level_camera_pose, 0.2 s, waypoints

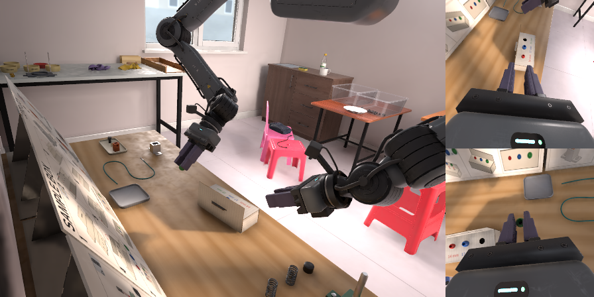R -81 388 743, -51 69 -52, -71 0 71, 19. L 150 347 535, -62 56 56, 67 1 74, 24. Base. Camera 1285, 4 41 91, 100 -9 0
R480597436449569448429500571019 L538587384438556556567501574024 B500500500

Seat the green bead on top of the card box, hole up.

R493597434449568448428500570011
